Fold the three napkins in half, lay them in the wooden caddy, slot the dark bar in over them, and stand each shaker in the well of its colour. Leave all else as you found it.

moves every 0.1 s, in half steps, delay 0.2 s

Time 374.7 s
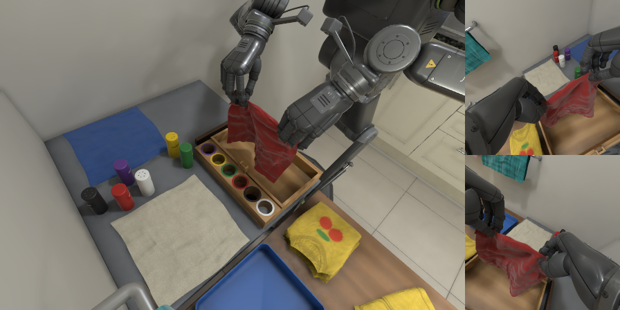C551 R518596369514596476430492429000t515548621i522557625m504557624r487553622l472555609e522591467 L540595344490596525581493558000t515453621i517441626m504446624r488449622l472447609e636550310

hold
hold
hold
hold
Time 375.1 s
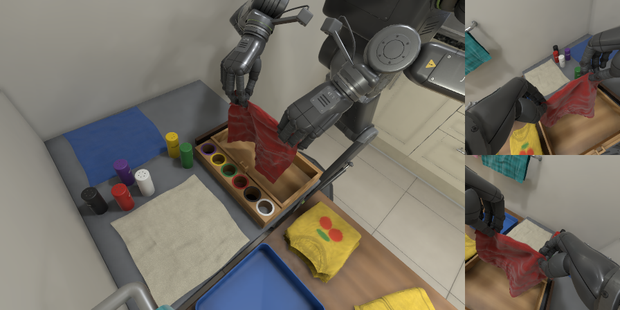C551 R518596369514596476430492429000t515548621i522557625m504557624r487553622l472555609e522591467 L540595344490596525581493558000t515453621i517441626m504446624r488449622l472447609e636550310

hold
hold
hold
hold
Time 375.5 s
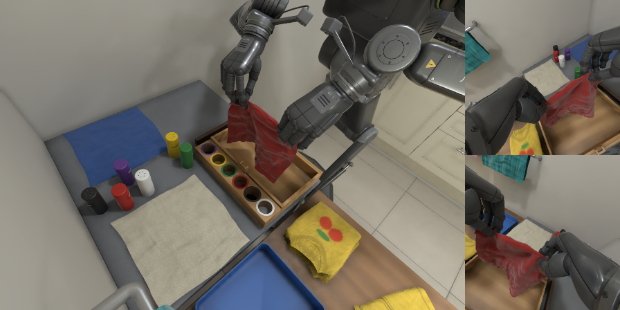C551 R518596369514596476430492429000t515548621i522557625m504557624r487553622l472555609e522591467 L540595344490596525581493558000t515453621i517441626m504446624r488449622l472447609e636550310

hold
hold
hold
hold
